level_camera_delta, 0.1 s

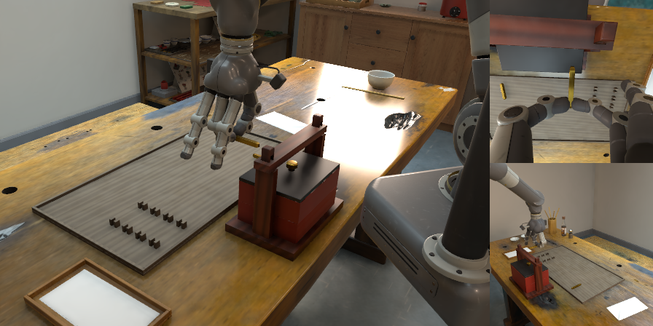R -9 376 813, -1 100 -1, -57 -1 -82, 1, tips 0 -15 157, 30 95 176, 0 10 159, -30 108 170. Base. Camera 567, 2 47 88, 100 -4 0

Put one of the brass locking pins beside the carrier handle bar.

R495486467499500500499t500517489i500500500m500473480r500500500 B500500500
